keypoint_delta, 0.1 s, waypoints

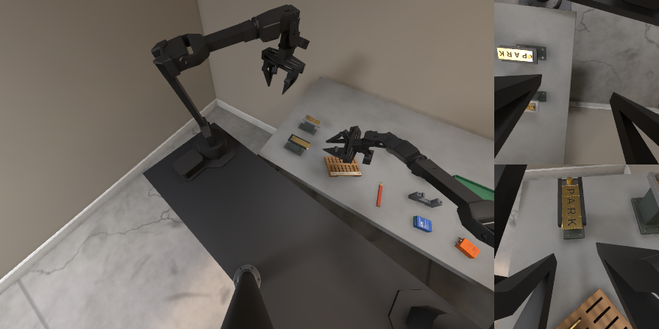R 339 567 408, -56 72 42, 46 -15 87, 39. L 111 393 552, -2 100 -2, -71 0 70, 66. Camera 689, 0 87 49, 100 0 0

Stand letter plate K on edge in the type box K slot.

R500508500491490507497495504 L500500500500500500500500500
